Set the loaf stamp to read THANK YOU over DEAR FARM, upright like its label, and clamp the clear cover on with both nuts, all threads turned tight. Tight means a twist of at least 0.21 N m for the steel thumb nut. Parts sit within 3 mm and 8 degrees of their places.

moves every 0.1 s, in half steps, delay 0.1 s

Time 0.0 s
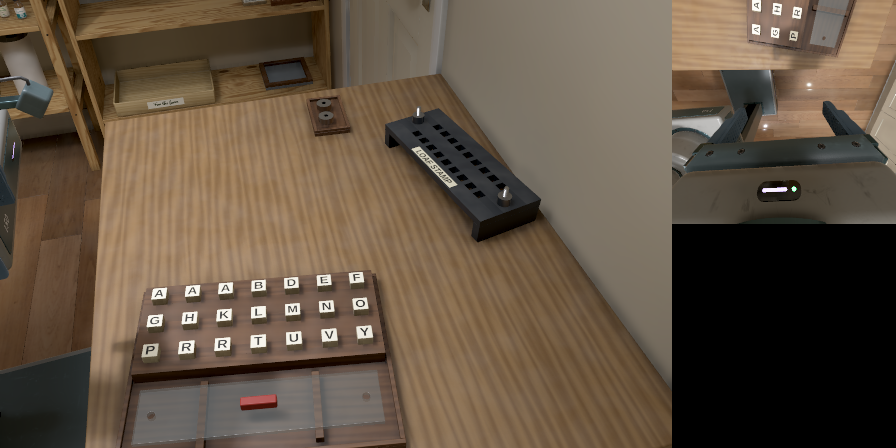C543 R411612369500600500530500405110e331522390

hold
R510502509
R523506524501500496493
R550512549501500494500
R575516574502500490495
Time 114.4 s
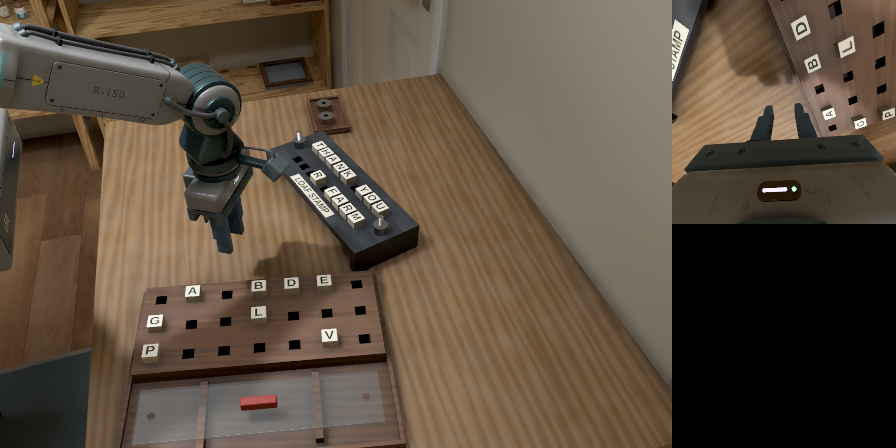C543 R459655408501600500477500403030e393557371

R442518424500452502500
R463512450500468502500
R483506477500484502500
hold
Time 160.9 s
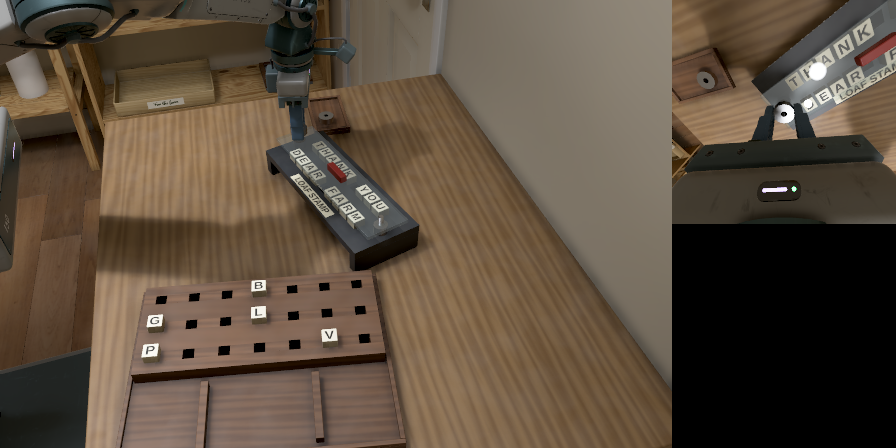C543 R483655478500600500477500403027e425565418

R500500500500618500500e503504497
R500500500500620500500
R500500500500620500500e500500500
R500500498500620500500
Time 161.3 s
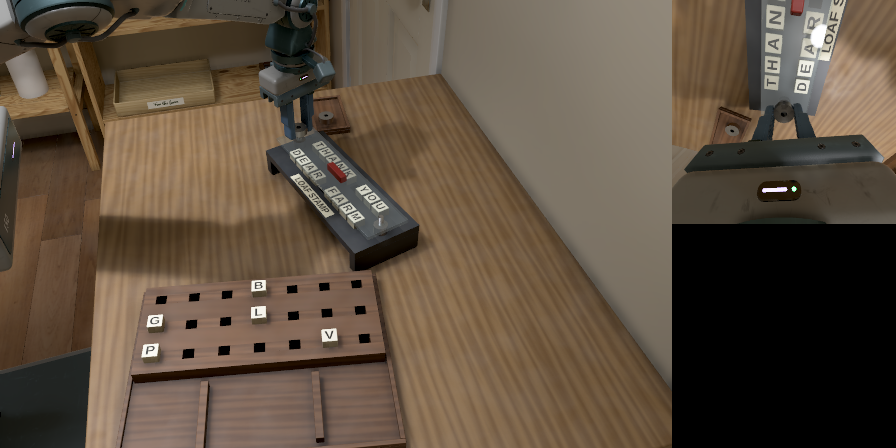C543 R483655478500600500418500442027e425565418

R500500498500620500500e500502498
R500500498498620500500
R499500498500612500500
R499500498500572500500
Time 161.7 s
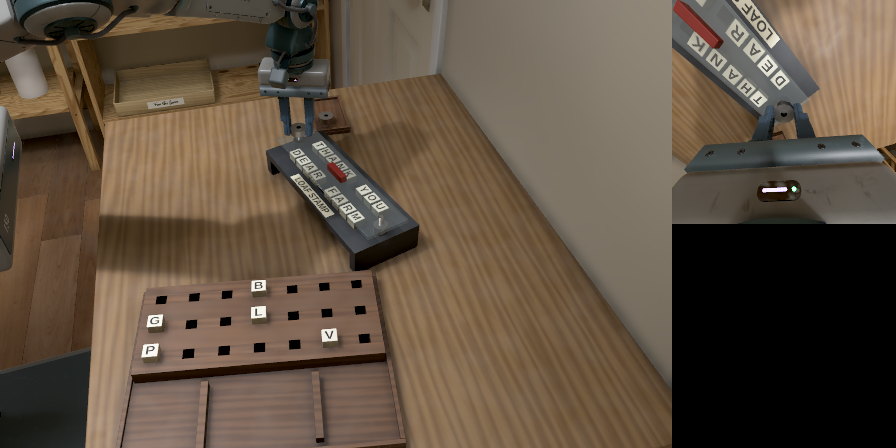C543 R483655478500600500402500522027e425565419

R499498498500530500500
hold
hold
R499498498500498502511
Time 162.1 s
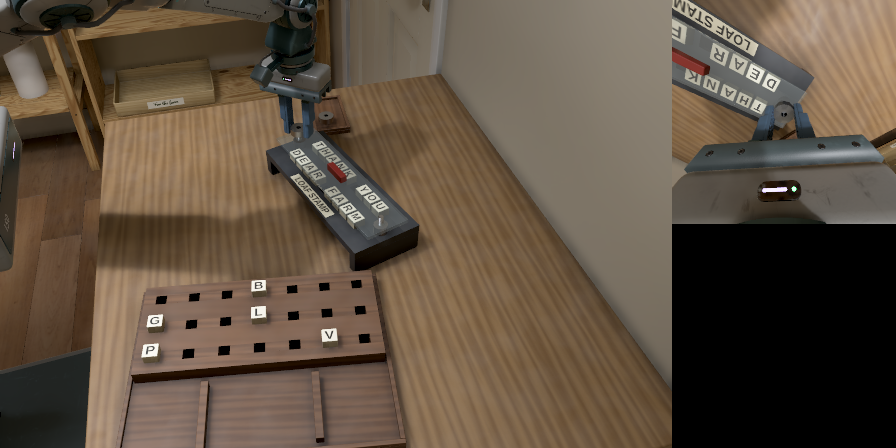C543 R483655478500600500410500543027e424562420

hold
R500500500500500500500
hold
R500500502500492500500
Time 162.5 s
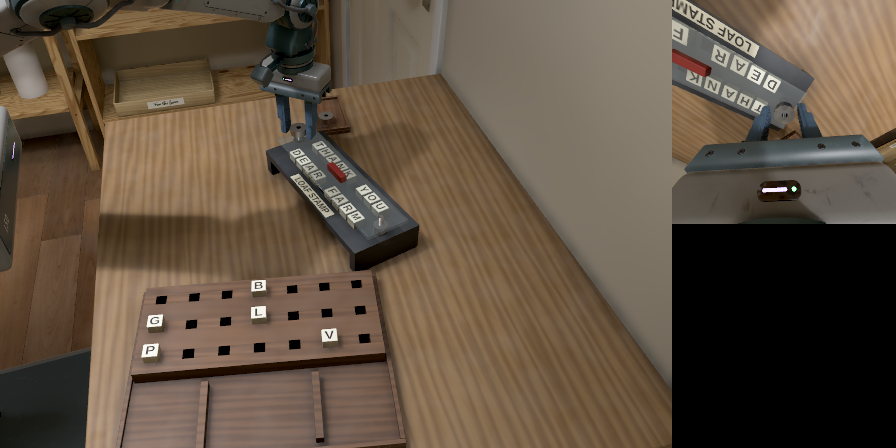C543 R483655478500600500410500543038e424563420

R500498500500456500500
R500500500500416500500
R500500500500392500500
R500500502500388500500
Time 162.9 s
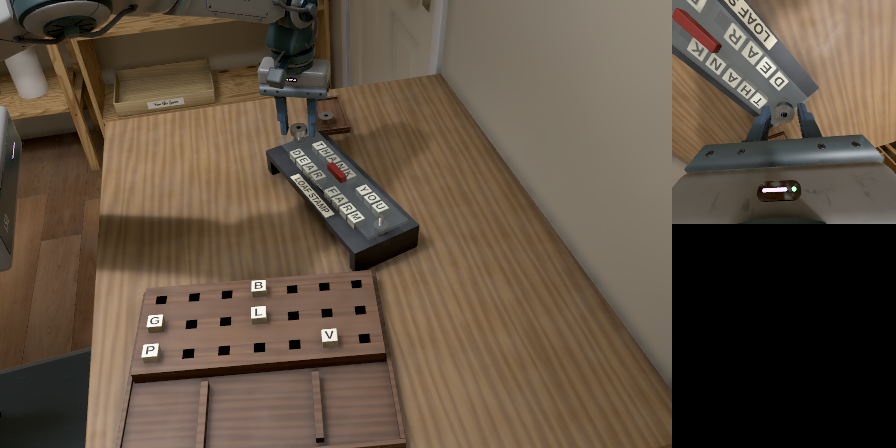C543 R483654478500600500400500496038e425566418

R500500500500388500500
R500500500500388500500
R500500500500388500500
R500500500500388500500
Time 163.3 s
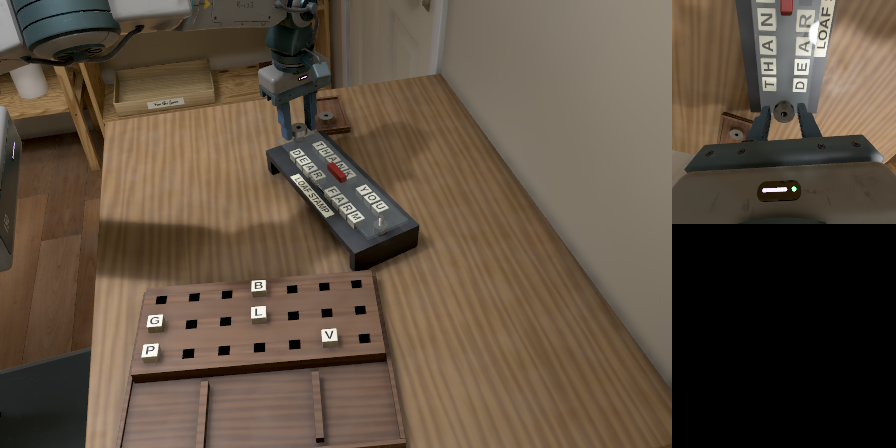C543 R483654478500600500425500434038e427569415

R500500498500388500500
R500500500500388500500
R500500500500388500500
R500500500500388500500e507530487
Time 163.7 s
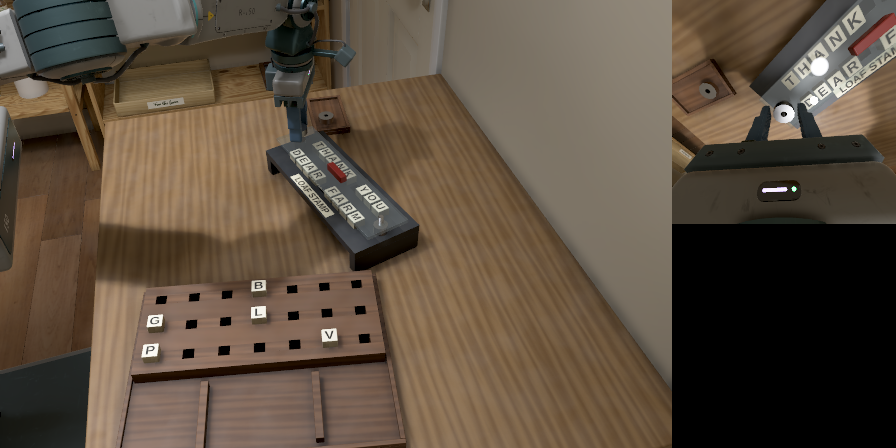C543 R483655478500600500504500400038e428575411

R500500500500388500500
R500500500500388500500
R500500500500388500500e502508499
R500502500500388500500e500496502
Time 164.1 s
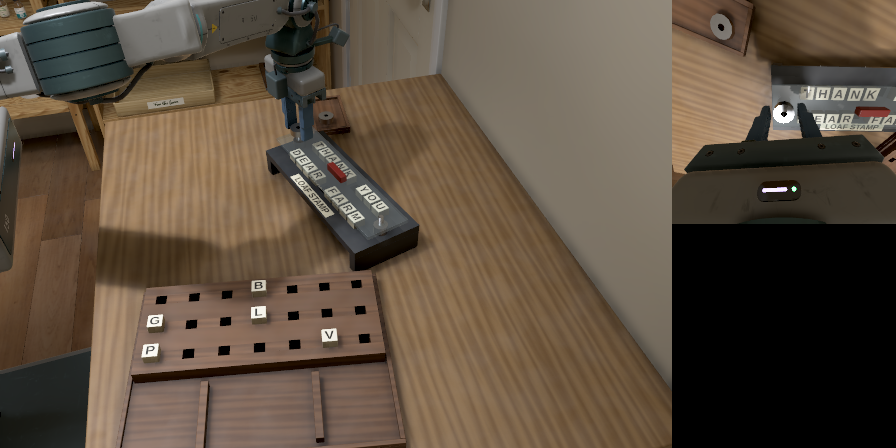C543 R483655478500600500566500425038e429580409

R500500500500388500500
R500500500500388500500e501500502
R500500500500388500500e500498502
R500500500500388500500
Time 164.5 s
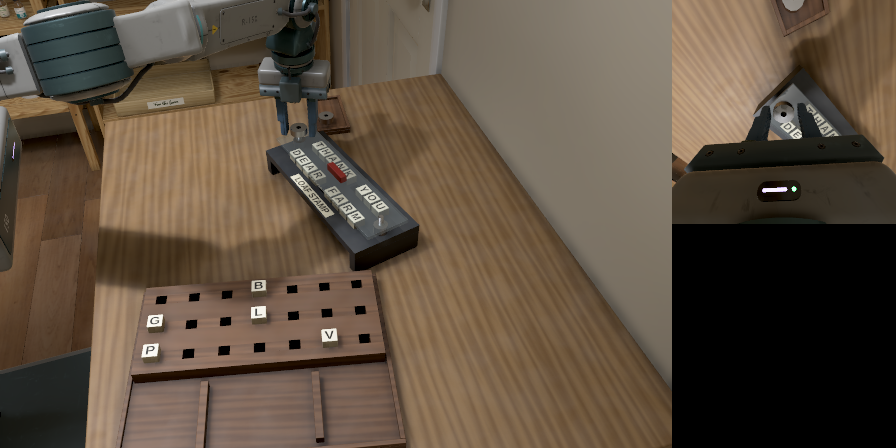C543 R483655478500600500600500494038e429580409

R498500500500388500500e500500500
R500500498500388500500e500496502
R500498500500386500500
R500500502500386500500e500502500
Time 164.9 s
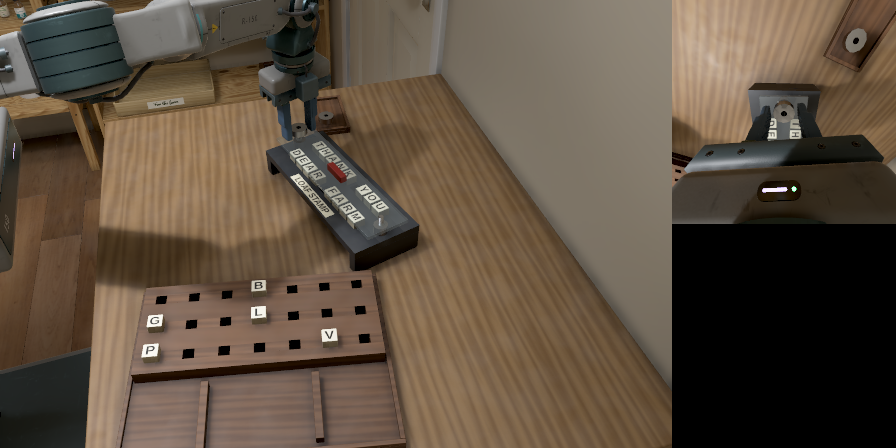C543 R483655478500600500575500566038e429579410

R500502500500388500500e500496502
R500500500500388500500
R498500500500388500500e500502498
R500500500500396500500e498496500
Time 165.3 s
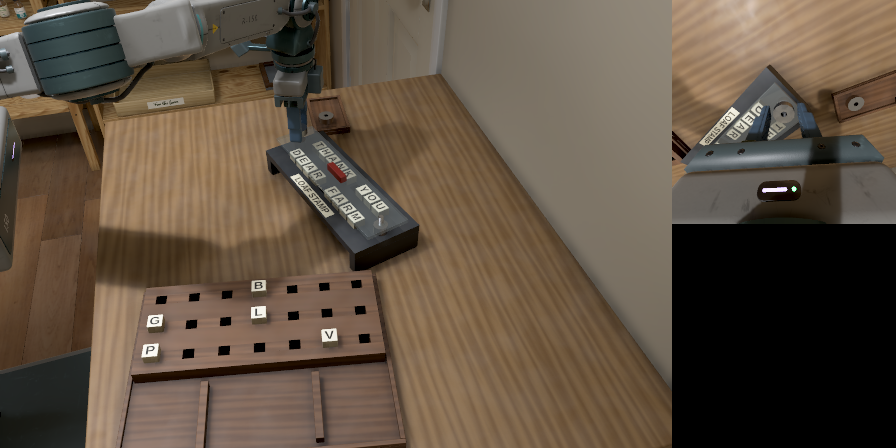C543 R483655478499600500496500600038e429580410

R500498500500432500500
R500500500500472500500
hold
hold
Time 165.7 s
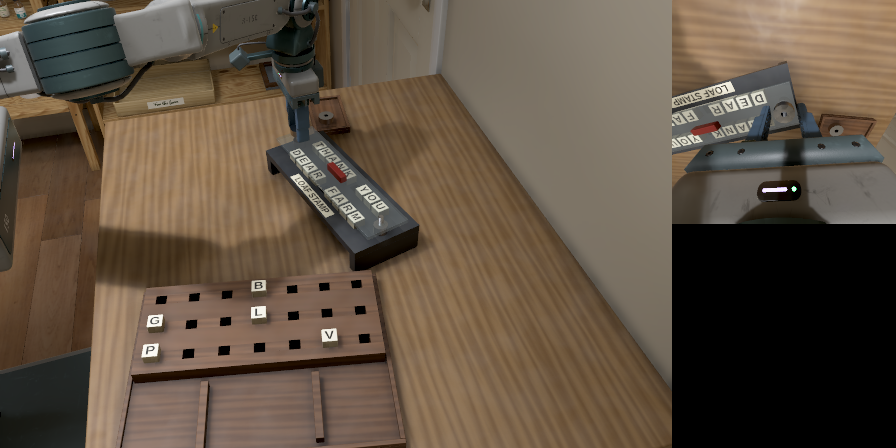C543 R483655478500600500466500594038e429580410

R498500501500500500500
R500500500500500500480
R500500500
hold
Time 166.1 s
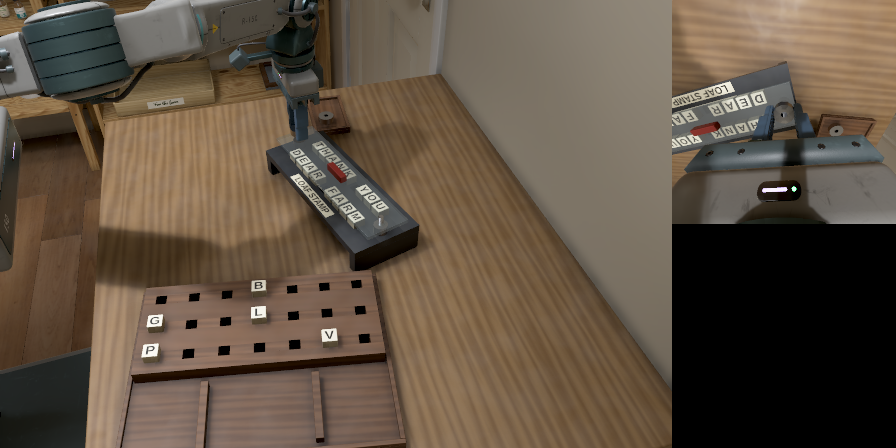C543 R483655478500600500466500594027e429580410

hold
R500500500500524500500
R500500500500566500500
R500500500500600500500
R500500500500612500500
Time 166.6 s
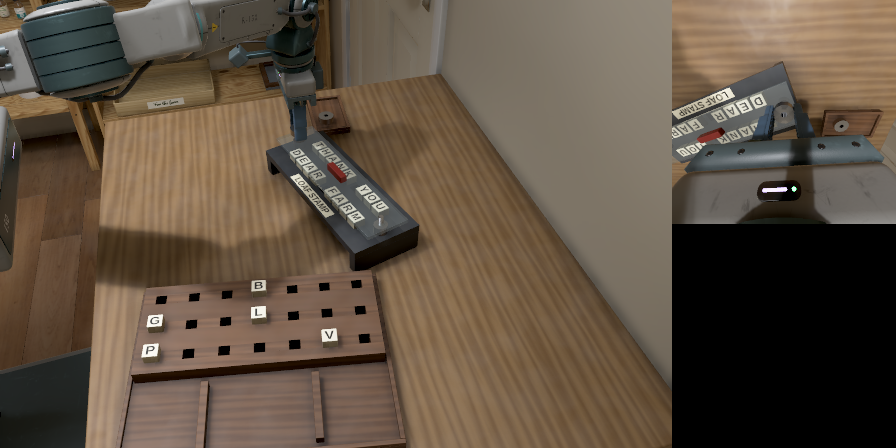C543 R483655478500600500485500599027e429579410

R500500500500614500500
R500500500500614500500e492470515
R500500500500614500500
R500500498498614500500
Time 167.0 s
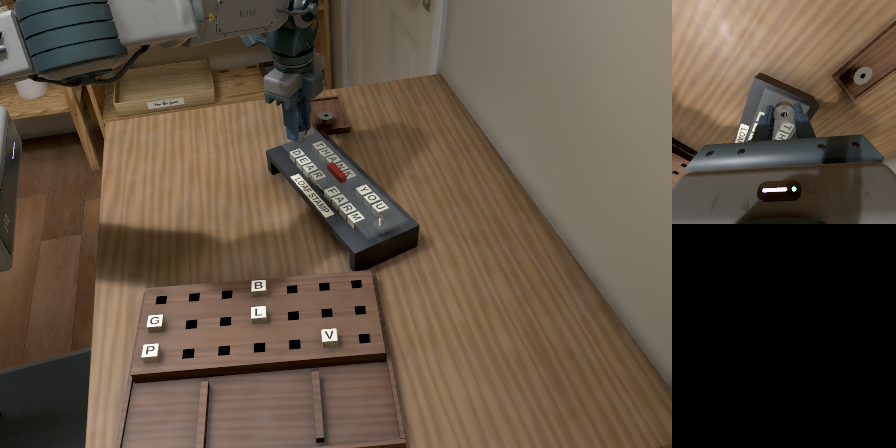C543 R483655478500600500567500574027e427572413

R500500498498614500500
R500500498498614500500
R500500498498614500500
R500500498498614500500
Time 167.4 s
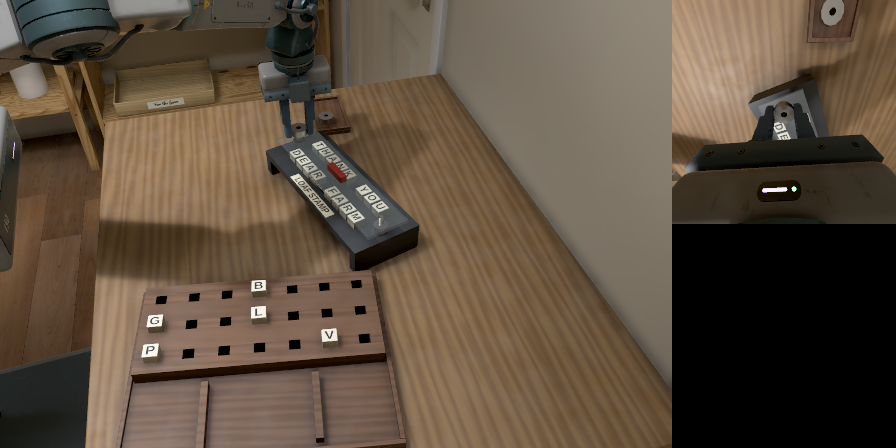C543 R483655478500600500599500513027e426569416

R500500498498614500500e496488509
R499500498498614500500e499496504
R499500498500614500500e500500498
R499500498500614500500e500498500
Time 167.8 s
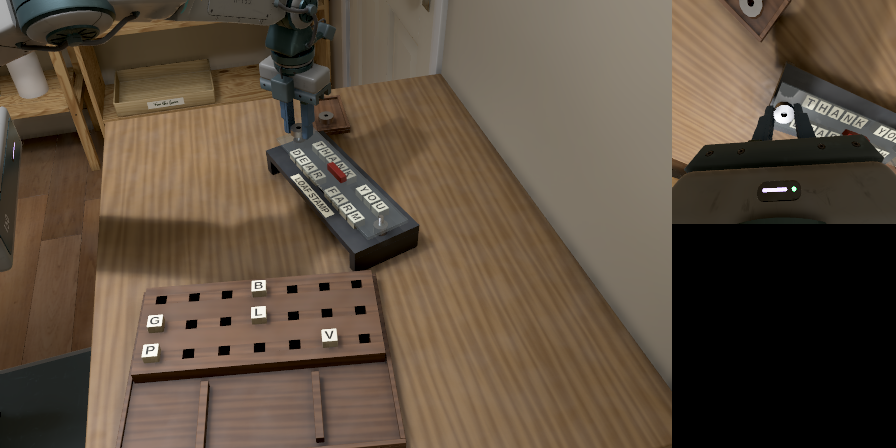C543 R483655478500600500579500438027e425566418

R498500500498614500500e501500502
R498500500500614502500e501500504
R498500500500614502500e500500502
R499500498498614500500e499498504
